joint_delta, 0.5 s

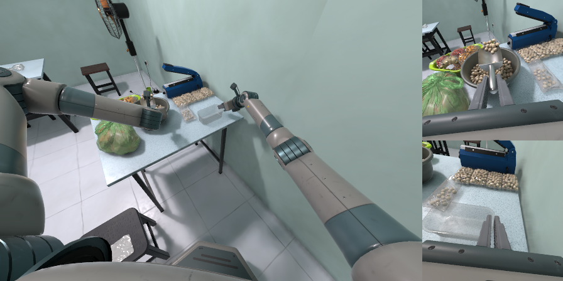R joints 63 -2 -43 41 -125 45 -23, 917 87 63, 57 56 -60, 70 -71 0, 7. L joints 101 52 -126 120 -156 87 118, 686 421 141, 72 49 -50, 55 -83 -2, 21. Torso joints 588. Camera 134 15 602, 66 11 -74, 17 -99 0

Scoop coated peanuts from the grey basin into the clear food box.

R499500499500499498499500 L486440499533469513528479 T501
